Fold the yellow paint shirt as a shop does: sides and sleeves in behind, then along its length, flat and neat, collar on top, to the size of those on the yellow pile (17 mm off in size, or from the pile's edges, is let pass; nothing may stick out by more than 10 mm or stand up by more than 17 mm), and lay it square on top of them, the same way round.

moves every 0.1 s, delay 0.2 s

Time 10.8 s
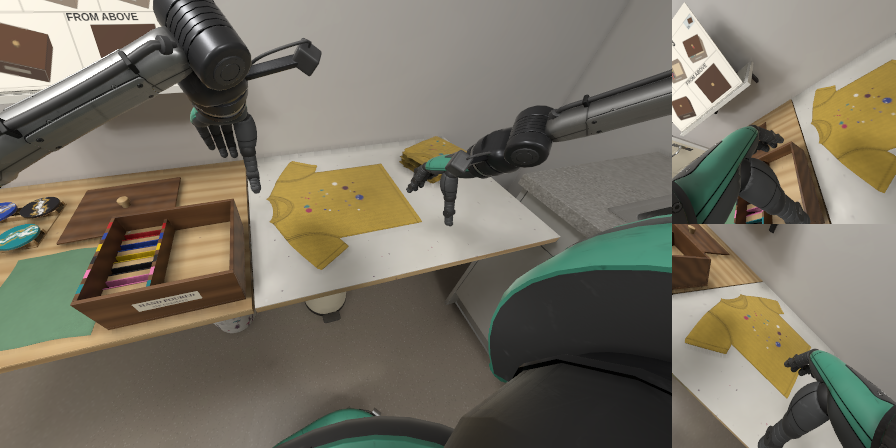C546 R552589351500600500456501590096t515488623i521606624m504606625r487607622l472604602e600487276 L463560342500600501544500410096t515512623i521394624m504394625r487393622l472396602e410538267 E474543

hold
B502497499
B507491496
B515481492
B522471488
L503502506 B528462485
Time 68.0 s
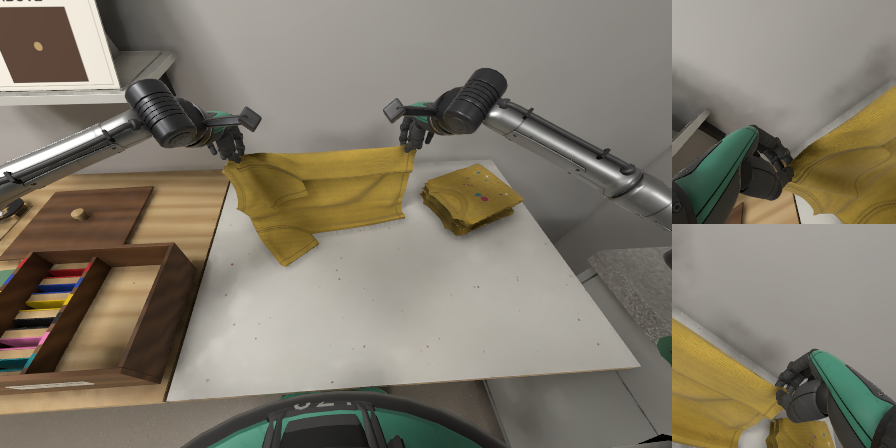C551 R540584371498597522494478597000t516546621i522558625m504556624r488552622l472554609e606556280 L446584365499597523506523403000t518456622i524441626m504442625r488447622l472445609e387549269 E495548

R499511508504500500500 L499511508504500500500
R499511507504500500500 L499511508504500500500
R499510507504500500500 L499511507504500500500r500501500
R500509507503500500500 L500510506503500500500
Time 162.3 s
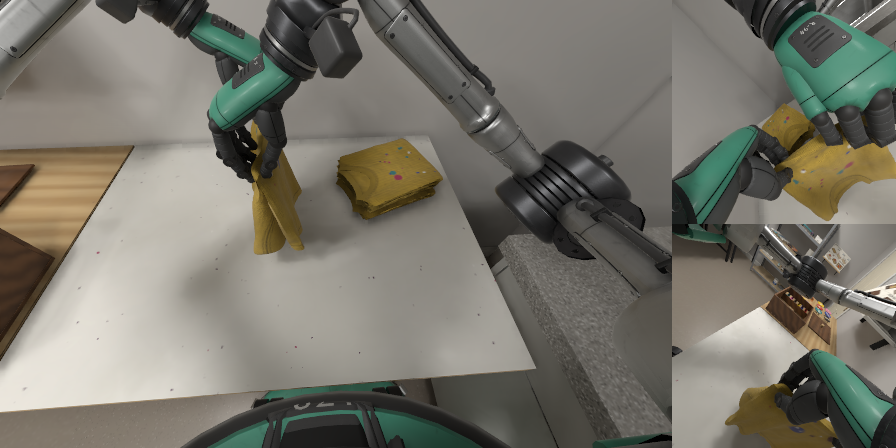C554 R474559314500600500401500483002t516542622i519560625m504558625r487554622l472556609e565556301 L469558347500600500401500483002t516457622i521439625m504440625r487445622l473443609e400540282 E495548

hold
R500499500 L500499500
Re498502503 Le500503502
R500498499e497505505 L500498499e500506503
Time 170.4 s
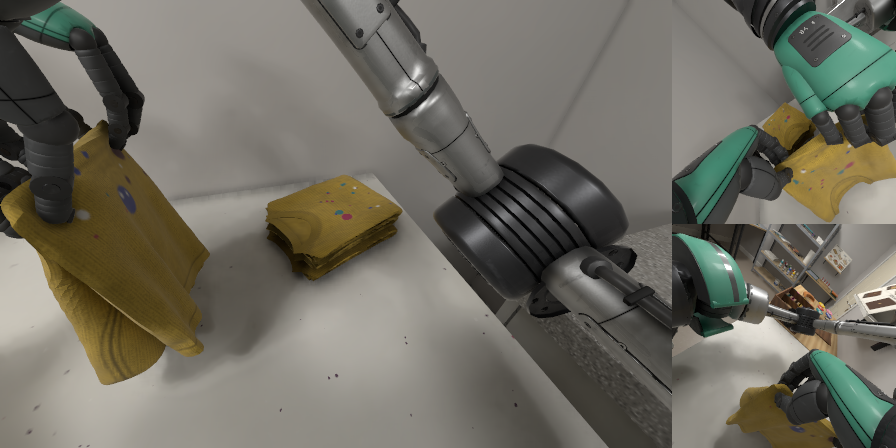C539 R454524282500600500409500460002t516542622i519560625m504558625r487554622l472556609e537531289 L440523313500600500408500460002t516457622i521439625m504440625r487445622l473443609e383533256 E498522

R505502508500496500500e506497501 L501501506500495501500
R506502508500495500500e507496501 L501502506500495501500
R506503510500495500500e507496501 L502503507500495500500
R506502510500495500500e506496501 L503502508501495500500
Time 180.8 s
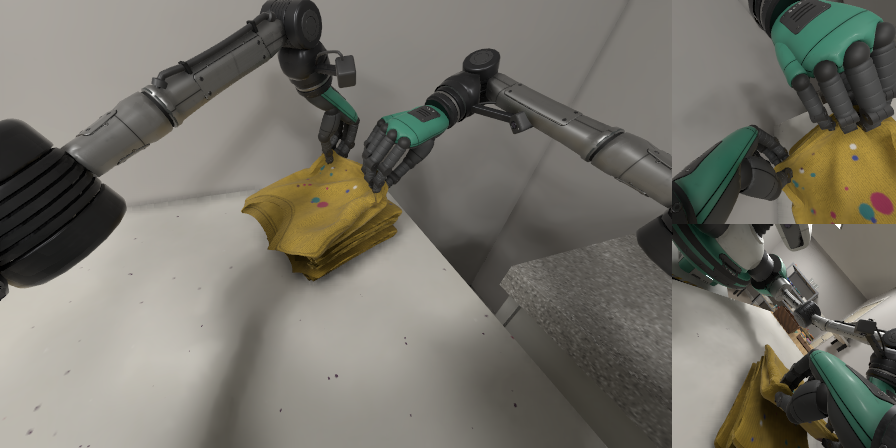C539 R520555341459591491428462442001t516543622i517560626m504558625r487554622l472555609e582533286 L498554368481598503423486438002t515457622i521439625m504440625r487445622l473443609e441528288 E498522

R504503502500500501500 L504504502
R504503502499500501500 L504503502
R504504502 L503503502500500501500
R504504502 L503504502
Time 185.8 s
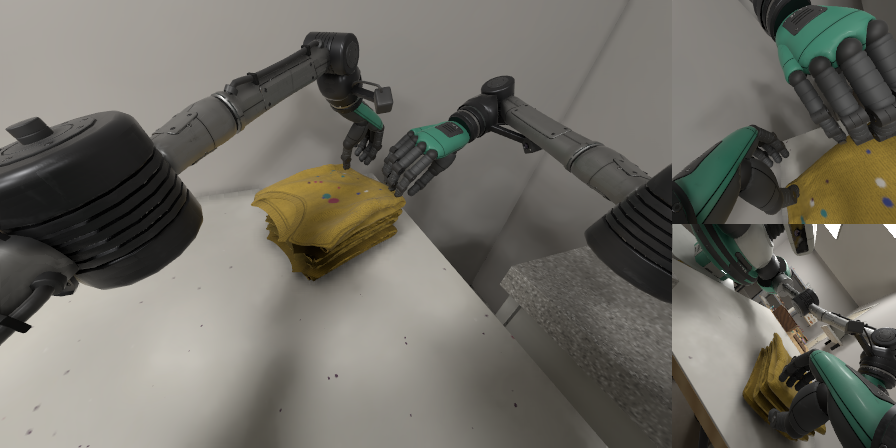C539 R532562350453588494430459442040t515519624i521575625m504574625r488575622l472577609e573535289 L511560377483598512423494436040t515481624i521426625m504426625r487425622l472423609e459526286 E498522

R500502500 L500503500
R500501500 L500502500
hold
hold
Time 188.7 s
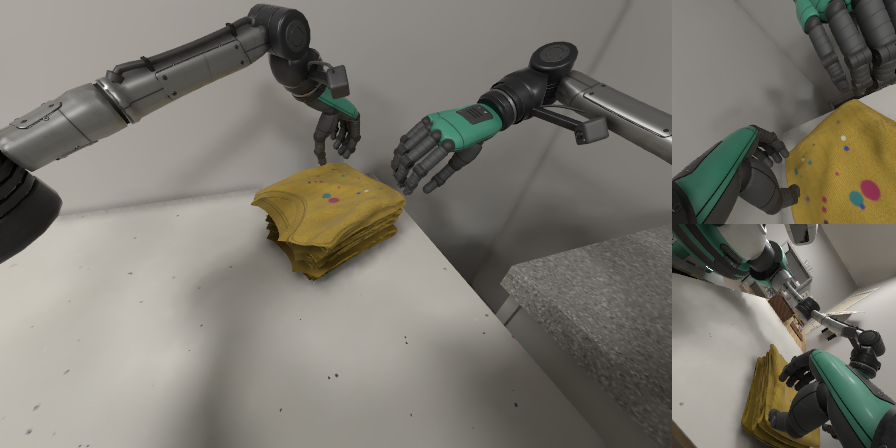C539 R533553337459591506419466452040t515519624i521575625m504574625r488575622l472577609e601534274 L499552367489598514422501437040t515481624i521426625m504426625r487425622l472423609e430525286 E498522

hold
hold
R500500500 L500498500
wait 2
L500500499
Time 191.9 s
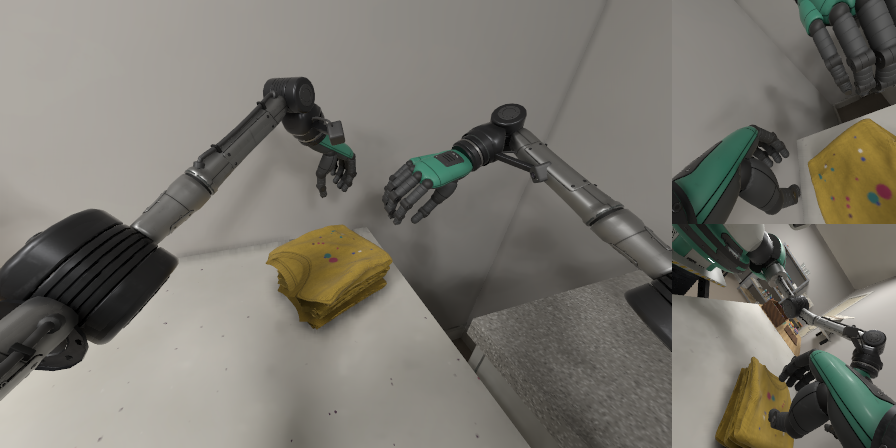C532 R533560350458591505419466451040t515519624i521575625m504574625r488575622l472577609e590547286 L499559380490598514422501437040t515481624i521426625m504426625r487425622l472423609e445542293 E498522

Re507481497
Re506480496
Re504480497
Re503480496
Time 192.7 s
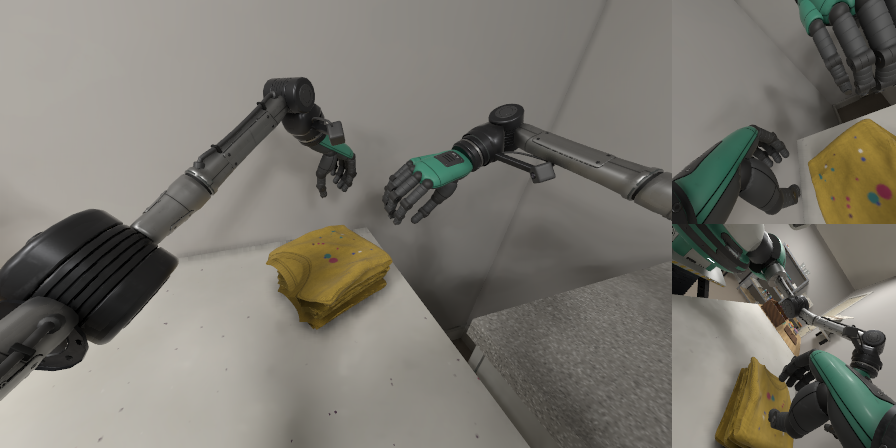C532 R533560350458591505419466452040t515519624i521575625m504574625r488575622l472577609e594533284 L499559381490598514422501437040t515481624i521426625m504426625r487425622l472423609e445542293 E498522

hold
R500500497499502499500 L498499498r500499500
R499501494499504499500t500499500m500501500r500501500 L495500497500501499500t500501500i500499500m500499500l500498500
R499501492498505499500e512505492 L494500496500502498500r500499500
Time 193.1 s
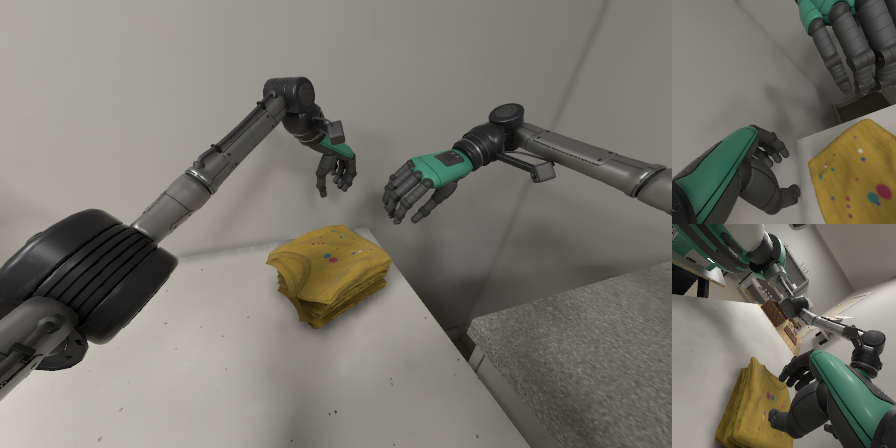C532 R533560349459591505419466453040t515519624i521575625m504574625r488575622l472577609e594532284 L498559380490598514422501437040t515481624i521426625m504426625r487425622l472423609e444542293 E498522

R499502492498506498500i500501500m500501500l501501500e512507492 L493500496501502498500t500502500i500498500m500498500r500498500l500498500
R499502492497507498500e512507492 L493500495501502498500
R499502492497507498500t500499500i500501500m500501500r500501500l500501500e512505491 L493502495500502498500t500502500i500498500m500498500r500498500l500499500
R499502491497507499500l500501500 L493501495500502497500l500499500
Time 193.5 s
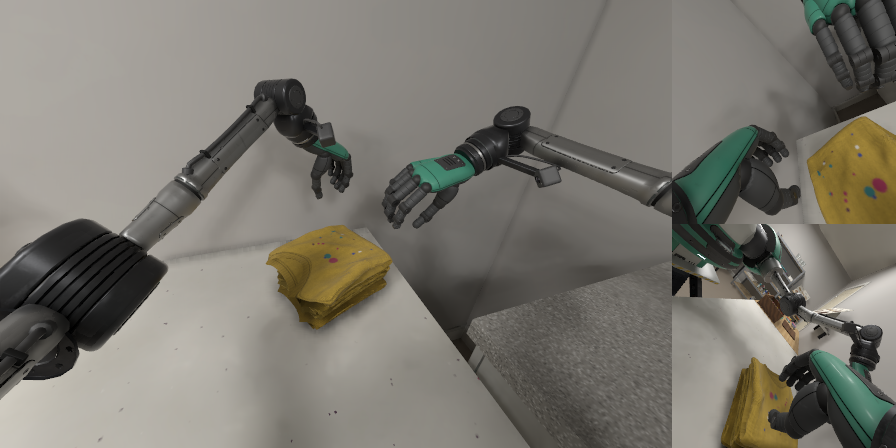C532 R532561346461592506414467461042t515518624i521575625m504576625r488576622l473578609e599534280 L496559379493599515420503439044t515482624i521424625m504424625r487423622l472421609e440545293 E498522

R499501490497508499500i500501500m500501500r500501500 L492500494500502497500t500502500i500498500m500498500r500498500l500498500
R499503489497509498500l500501500 L491501493500502497500
R498503489497509498500t501499500i500501500m500501500r500501500l500501500 L492501493500503498500t500502500i500498500m500498500r500498500l500498500
R497503489496509498500 L492502494500503497500
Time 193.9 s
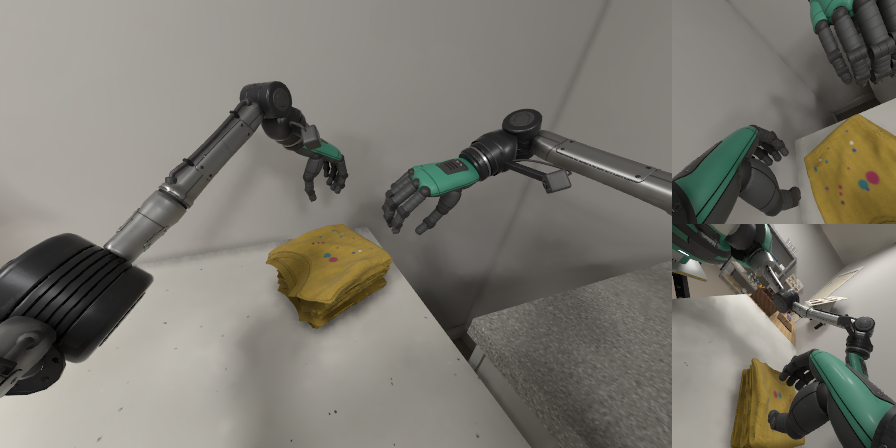C532 R532562342464593506410467472044t514518624i521576625m504577625r487577622l473579609e605535275 L493559377497599516419507442048t515484624i521422625m504422625r487421622l472419609e435549292 E498522

R497503489496509498500t500498500i500501500m500501500r500501500l500501500 L492502494500503497500t500502500i500498500m500498500r500498500l500498500
R497504488496510498500 L491503493500503497500m500499500
R497504488496510498500i500501500m500501500r500501500l500501500 L491502492500503497500t500502500m500499500l500498500
R496505488496510497500 L491502492500503496500i500499500m500499500
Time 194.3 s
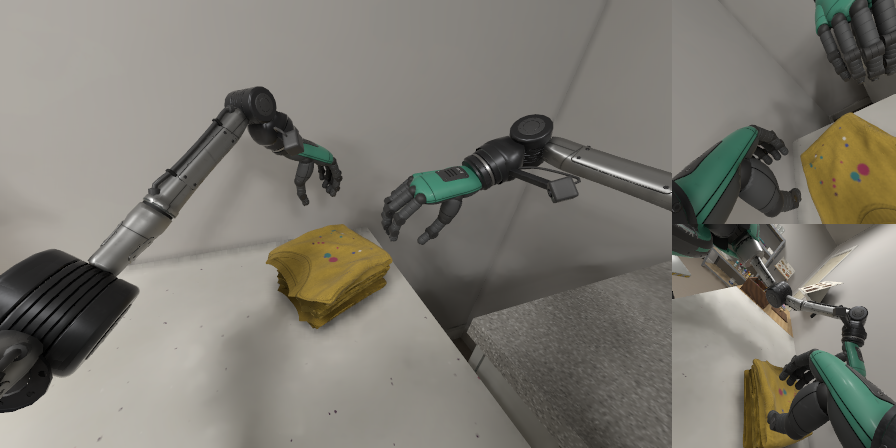C532 R531564338468595506406469486046t515516624i521577625m504578625r487578621l472580610e609535270 L490560374502599516417510445052t515486624i521420625m504420625r487419622l472417609e431553290 E498522

R496504488496510497500t500499500i500501500m500501500r500501500l500501500 L492502492501504496500t500502500i500498500m500498500r501498500l500499500
R495505488496511498500 L492503493501504497500
R495505488496511498500t500499500i500501500m500501500r500501500l500501500 L492503493500503497500t500502500i500498500m500498500r500498500l500499500
R495506487496511498500r500501500e508495488 L492503492500503496500
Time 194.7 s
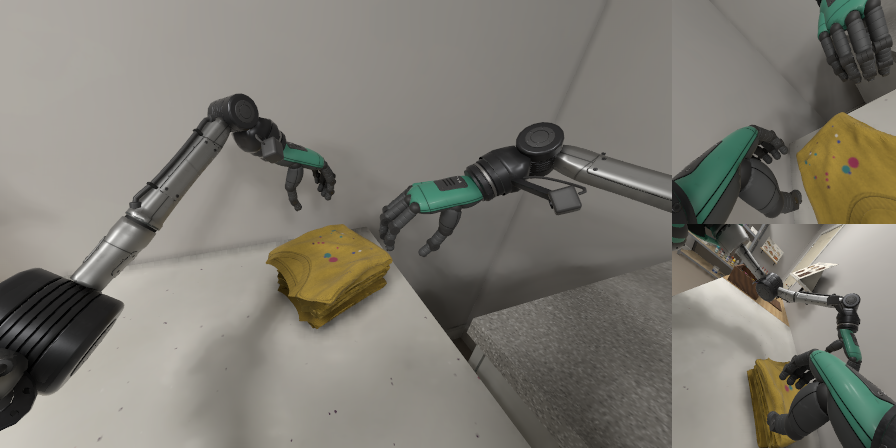C532 R529567333473596504404473504048t515515624i521578625m504579625r487579621l472581610e613535266 L486561371508598517415515450055t515488624i521418625m504418625r488417622l472416609e426557288 E498522

R495505488497512498500t500499500i500501500m500501500r500501500l500501500 L493503492500504496500t500502500i500498500m500498500r500498500l500498500
R494505488499512499500i500501500r500501500 L493503492500504496500m500499500
R494505488500510499500 L494503493500503496500r500499500
R496504492500506499500 L496503495500502497500
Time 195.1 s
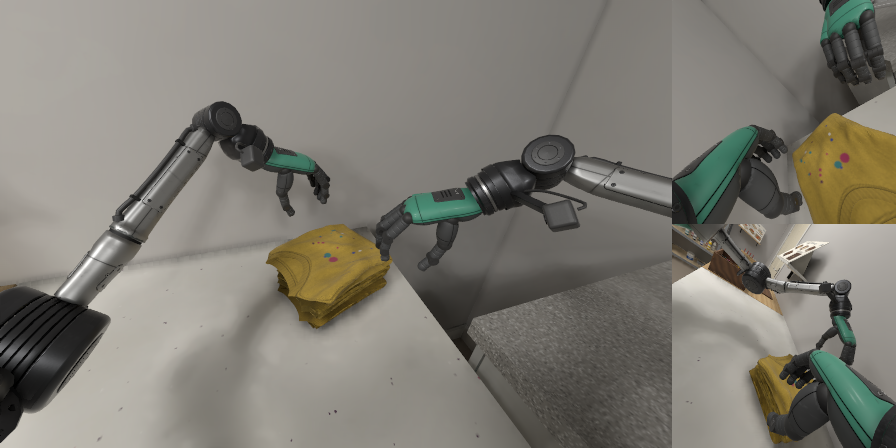C532 R527568328476597505405475519050t515514624i521579625m504580625r487580621l472582610e616533261 L484563368513598516413520454059t515490624i521416625m504416625r488416622l472414609e422561286 E498522

hold
L500500500
hold
hold
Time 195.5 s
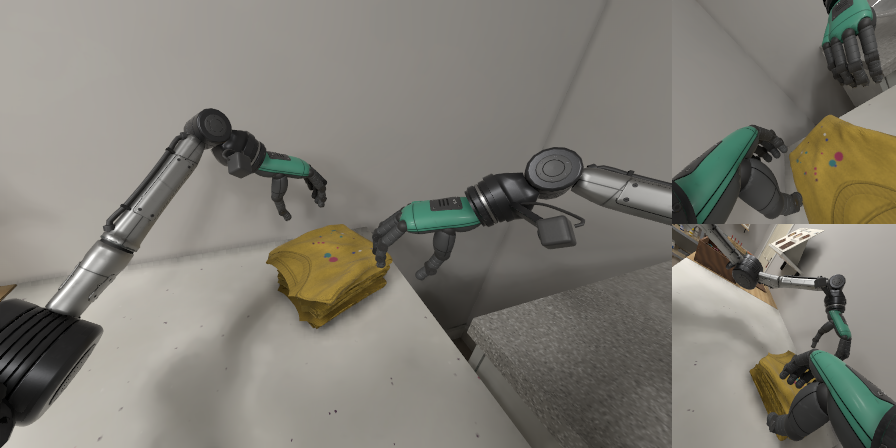C532 R526570326477597506406476524050t515514624i521579625m504580625r487580621l472582610e617533259 L483563367516597516413522456059t515490624i521416625m504416625r487415622l472413609e421563285 E498522

hold
R497502495499505500500t500499500i500501500m500501500r500501500l500501500 L497502497500501498500t500501500i500499500m500499500r500499500l501499500
R495504491498510500500 L495504494500503496500t500502500i500498500m500498500r500498500
R493506488499512500500t500499500r500501500l500501500 L494505491500504495500l500499500
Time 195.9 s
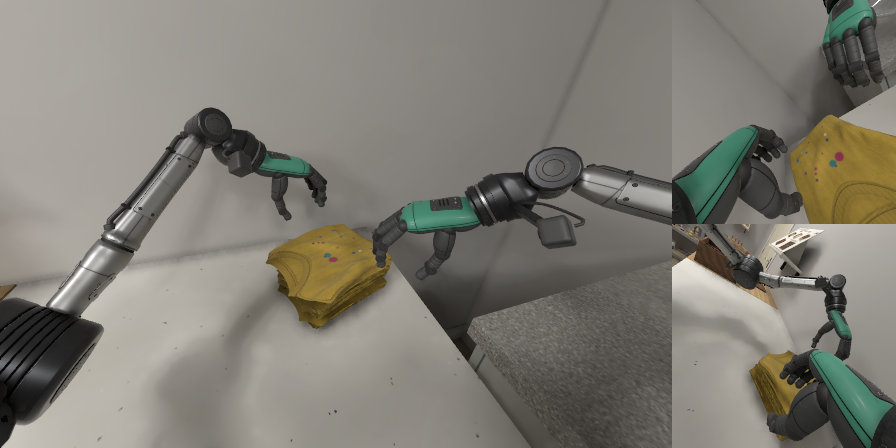C532 R526570326477597506407476527050t515514624i521580625m504580625r487580621l472582610e618533259 L483564367517597516413523456060t515490624i521416625m504416625r487415622l472413609e421563285 E498522

R492506488499511499500t500499500i500501500m500501500r500501500l500501500 L495504491501504496500t500502500i500498500m500498500r500498500l500498500
R492506488499511499500 L495505491501503496500
R492506489499510499500t500498500i500502500m500501500r500501500l500501500 L496505492500503496500t500502500m500498500r500498500l500499500
R492506489500510499500t500499500i500501500 L496505492500503496500i500499500
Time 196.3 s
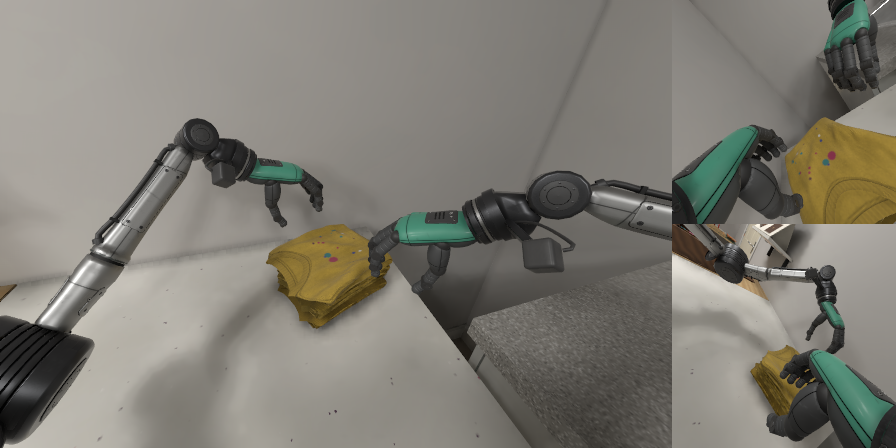C532 R523573321479597508412478542053t515513624i521581625m504581625r487581621l472584610e619533255 L481566363524596516413529461064t515492624i521413625m504414625r487413622l472410609e418568282 E498522

R492506490500510498500t500499500i500501500m500501500r500501500 L496504492500503496500t500502500i500498500m500498500r500498500l500499500
R493506490499510498500l501501500 L497505492500503496500
R492506490499509499500t500499500i500501500m500501500r500501500 L498505492500503496500t500502500i500498500m500498500l500498499
R492506491499508499500 L498505493500503496500r500499500
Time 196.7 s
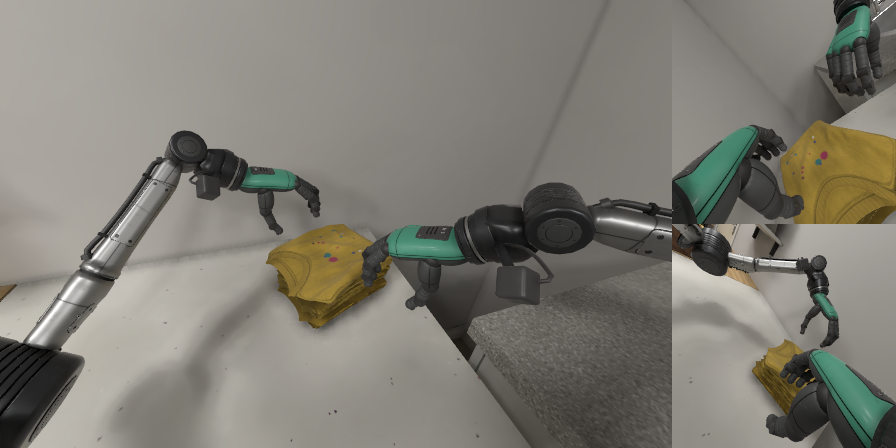C532 R520575317483598510418480554055t515512624i521582625m504582625r487582621l472585610e620532255 L479568360530594515413534465068t515494624i521412625m504412625r487411622l472410609e416572279 E498522

R493506491499508499500t500498500i500501500m500501500r500501500l500501500e497495504 L498505493500503497500t500502500i500498500m500498500r500498500l500497499
R493505492500508499500r500501500 L498505493500503497500
R493505493500508499500i500501500m500501500r500501500 L498504494501502497500t500502500i500498500m500498500r500498500l500496499
R493505493499507499500r500501500 L499504494501502497500m500499500l500498499
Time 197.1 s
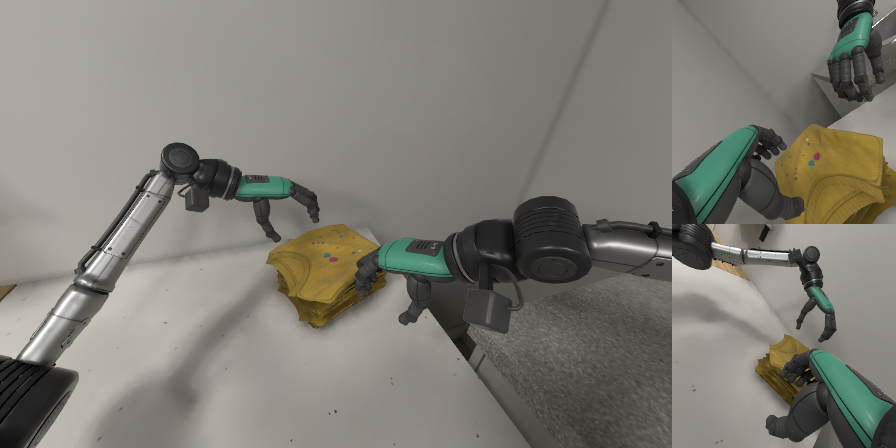C532 R517578314485598511425482564057t515510624i521583625m504583625r487583621l473586610e619530256 L479570357535593514413538468072t515496624i521410625m504410625r487409622l473409609e414575277 E498522

R494504494499506499500i500501500m500501500r500501500l500501500 L499503495500502498500t500502500m500498500r500498500l500498499
R494503495500505500500 L499503495500502498500i500499500m500499500
R495503496500505500500 L499502496500502498500
R497502497 L500502497
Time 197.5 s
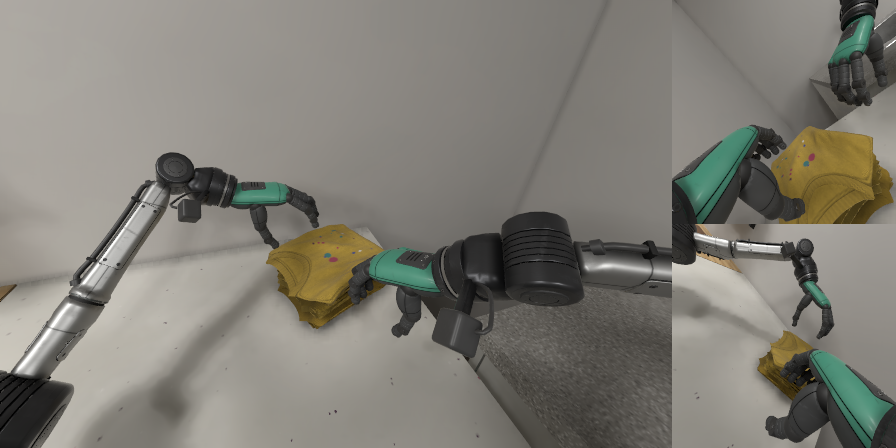C532 R515580312487599512431483570058t515510624i521584625m504584625r487584621l472587610e617530259 L478571355539591514414541471075t515498624i521408625m504408625r487407622l473409609e414577275 E498522

hold
hold
hold
hold
hold
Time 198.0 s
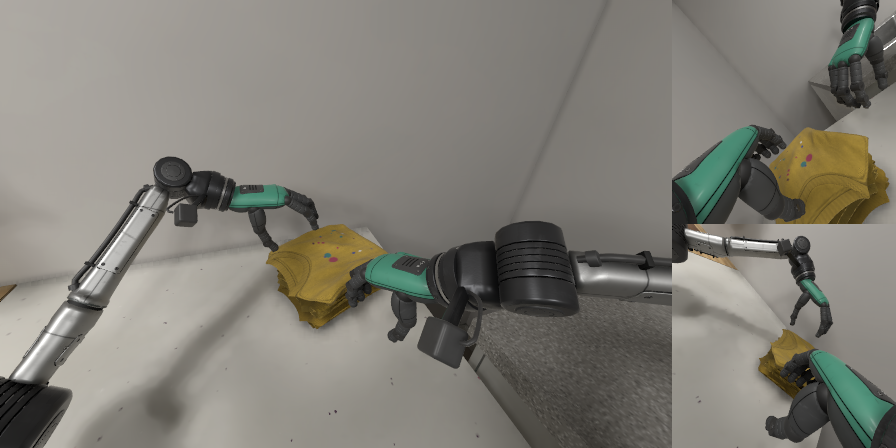C532 R514580311488599512433483572059t515510624i521584625m504584625r487584621l472587610e617530259 L478572354540591513414542472076t515498624i521408625m504408625r487407622l473409609e413578274 E498522

Le488491499
Le478482498
L500500499e474476498
Le476476498
R500500499 Le479475498
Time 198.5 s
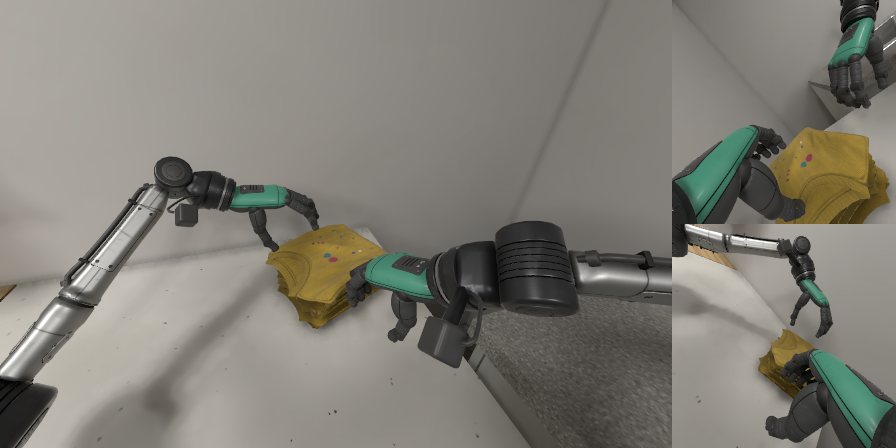C532 R514580311488599512433483572059t515510624i521584625m504584625r487584621l472587610e617530259 L478572355540591513414542472076t515498624i521408625m504408625r487407622l473409609e407572274 E498522

Le481475498
L500500500499500499500e484474499
Le486475499
Le488475498
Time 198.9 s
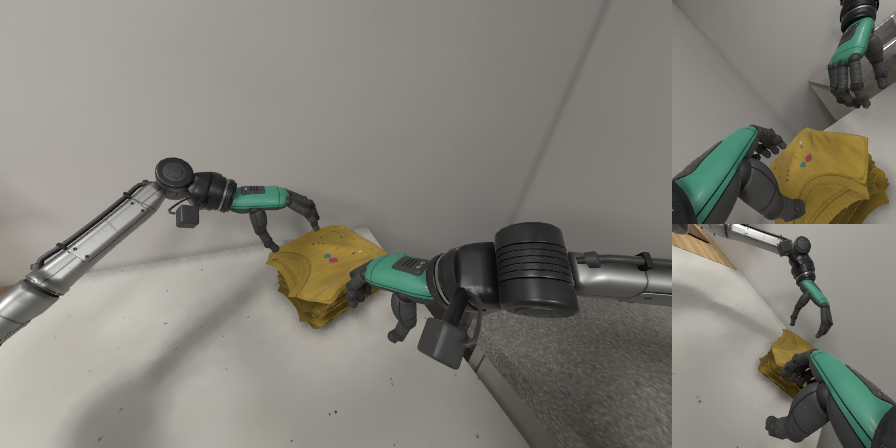C532 R514580311488599512433483572059t515510624i521584625m504584625r487584621l472587610e617530259 L479572355540591514414542472076t515498624i521408625m504408625r487407622l473409609e399562273 E498522

L499499499
hold
hold
hold
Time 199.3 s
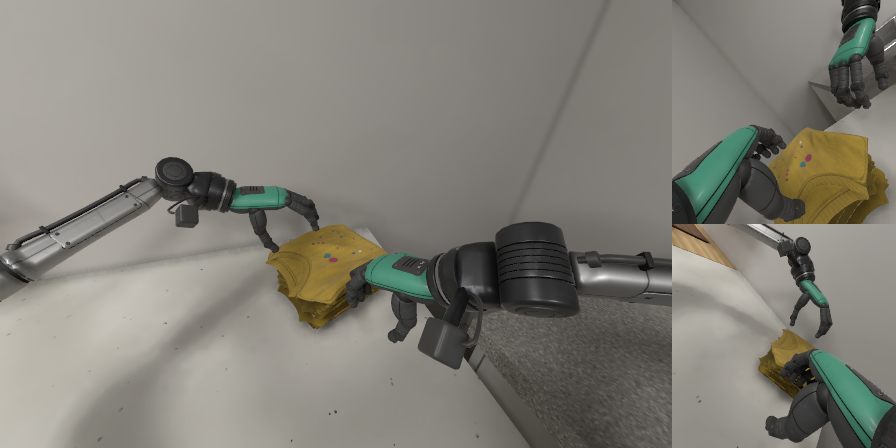C532 R514580311488599512433483572059t515510624i521584625m504584625r487584621l472587610e617530259 L478572355540591513414542472076t515498624i521408625m504408625r487407622l473409609e396555273 E498522

R499501501 L500502500
R498503502 L501504500
R498504502 L501505500
R497505503 L501506501
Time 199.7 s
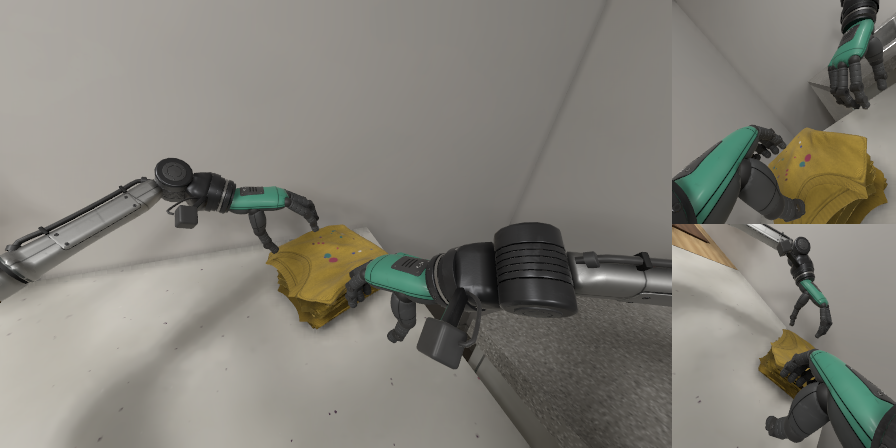C532 R514581311488599512433483572059t515510624i521584625m504584625r487584621l472587610e616530260 L478573355540591513414542472076t515498624i521408625m504408625r487407622l473409609e396556273 E498522

R497505503 L501507501
R497506504 L501508500
R497506504 L501508500
R496507504 L502508500
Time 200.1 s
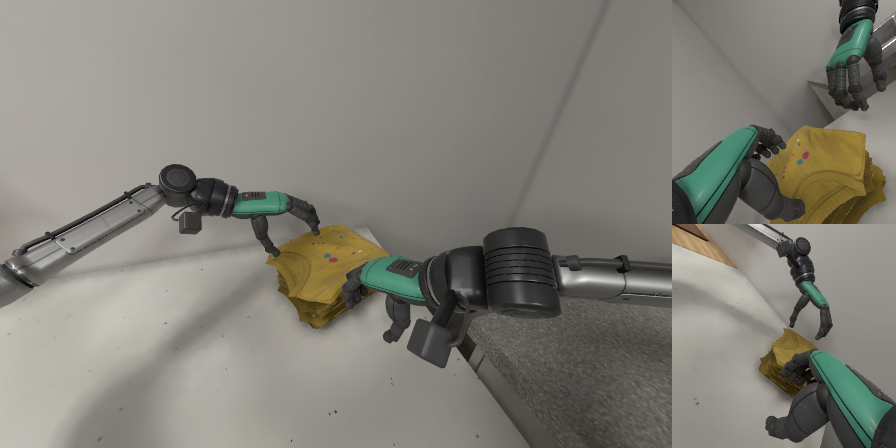C532 R512583313488599512433483572059t515510624i521584625m504584625r487584621l472587610e615531262 L479576355540591513414542472076t515498624i521408625m504408625r487407622l473409609e396557273 E498522

R496507504501500500500 L502509501
R496506504 L502509501e500500500
R496506504 L501509500
R497506504 L500507500
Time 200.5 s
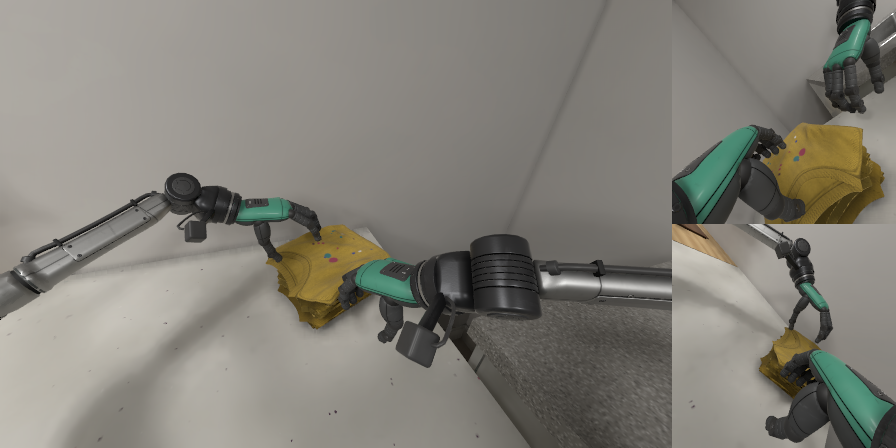C532 R511586315488598513433482572059t515510624i521584625m504584625r487584621l472587610e614532264 L480580355540591513414542472076t515498624i521408625m504408625r487407622l473409609e397558273 E498522

R497506504 L501508500
R497505503 L501506501
R498504502 L501506500
R498503502 L501504500
